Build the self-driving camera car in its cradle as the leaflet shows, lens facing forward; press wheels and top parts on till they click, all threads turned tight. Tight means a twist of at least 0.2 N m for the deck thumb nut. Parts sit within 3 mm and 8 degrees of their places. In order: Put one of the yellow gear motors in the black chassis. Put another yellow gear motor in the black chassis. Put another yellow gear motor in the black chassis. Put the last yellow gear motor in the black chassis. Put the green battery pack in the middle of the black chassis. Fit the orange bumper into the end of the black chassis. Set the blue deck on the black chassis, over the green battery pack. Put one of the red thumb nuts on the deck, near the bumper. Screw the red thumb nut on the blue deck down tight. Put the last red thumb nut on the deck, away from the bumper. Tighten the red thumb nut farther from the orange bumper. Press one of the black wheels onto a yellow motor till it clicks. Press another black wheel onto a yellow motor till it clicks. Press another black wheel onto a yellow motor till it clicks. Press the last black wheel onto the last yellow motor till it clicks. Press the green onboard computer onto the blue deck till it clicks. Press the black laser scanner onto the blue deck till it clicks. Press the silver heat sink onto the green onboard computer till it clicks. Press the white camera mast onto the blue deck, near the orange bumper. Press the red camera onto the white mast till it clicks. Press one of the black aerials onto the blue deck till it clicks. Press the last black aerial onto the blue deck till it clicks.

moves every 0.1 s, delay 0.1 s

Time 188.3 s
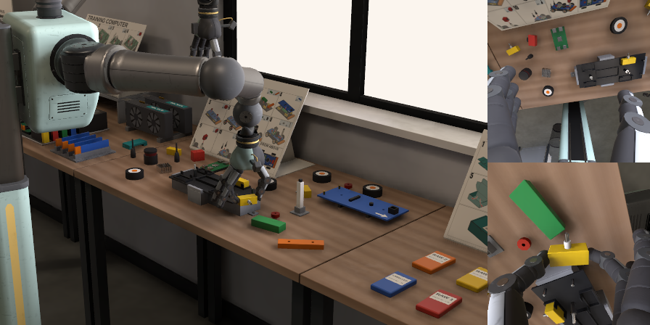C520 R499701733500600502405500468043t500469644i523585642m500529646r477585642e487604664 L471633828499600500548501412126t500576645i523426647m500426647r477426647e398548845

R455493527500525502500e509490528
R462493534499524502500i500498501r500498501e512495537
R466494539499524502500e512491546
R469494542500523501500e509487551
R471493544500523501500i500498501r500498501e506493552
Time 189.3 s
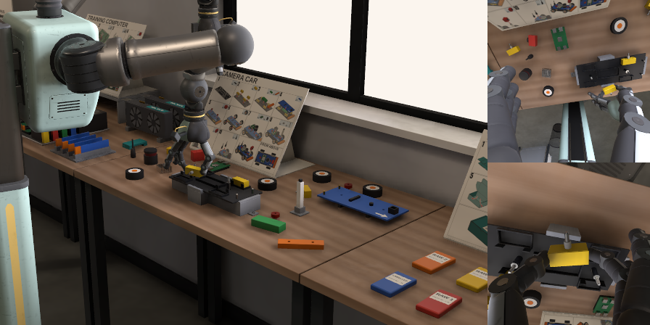C520 R462695775499600502416498554043t500469644i523581644m500529646r477581644e492594710 L471633829499600500548501412126t500576645i523426647m500426647r477426647e398548845

R478499533500517501500e489500539
R485506522501512501500e491497527
R492512511501506500500e494502517
R497509504501503500500
hold
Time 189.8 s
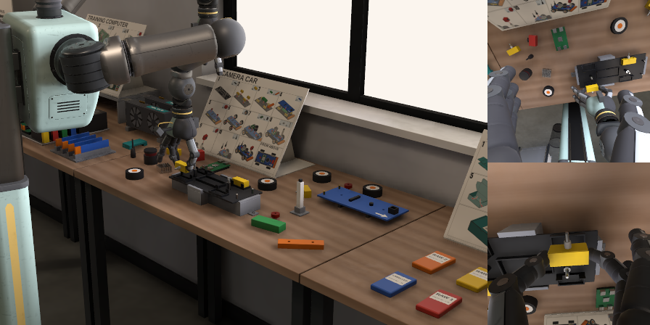C520 R454698788499600502430498572043t500469644i523581644m500529646r477581644e487594728 L471633829499600500548501412126t500576645i523426647m500426647r477426647e398548845

hold
hold
hold
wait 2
R500500499
hold
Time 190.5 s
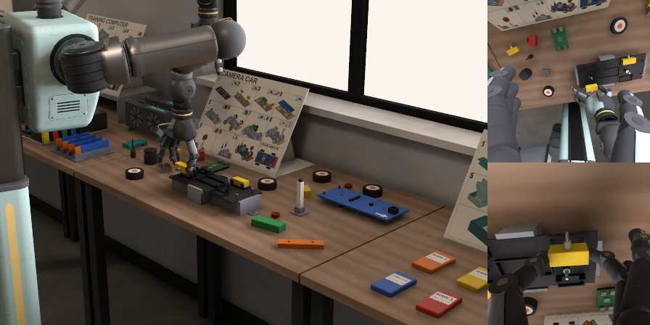C520 R454698788498600502431497572043t500469644i523581644m500529646r477581644e488595728 L471633829499600500548501412126t500576645i523426647m500426647r477426647e398548845

hold
R499499499
hold
R499501499499500499500
R498506498497501498500
R498509499497501497500
R500508500
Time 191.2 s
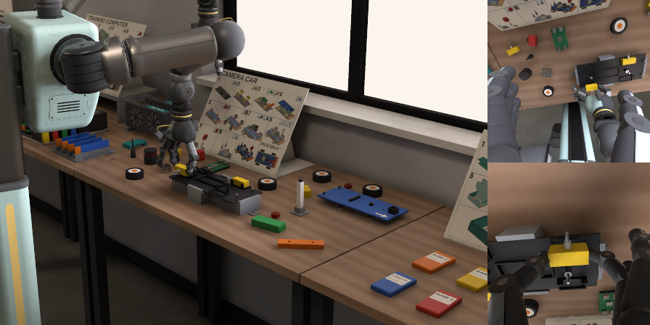C520 R454700787500600500431500573043t500469644i523581644m500529646r477581644e487595730 L471633829499600500548501412126t500576645i523426647m500426647r477426647e398548845

R500507501
R500509500
R500507499
R499503499
hold
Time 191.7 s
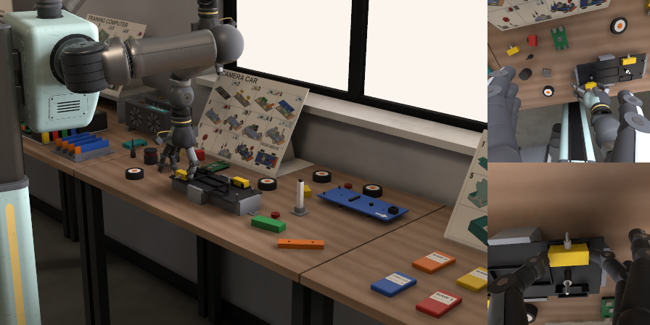C520 R454704788501600499431501573043t500469644i523581644m500529646r477581644e486598732 L471633829499600500548501412126t500576645i523426647m500426647r477426647e398548845

R500501499500500500500
hold
hold
Rt500518495m500472491
R499501499500501500500t500499500m500499500
Rm500500501
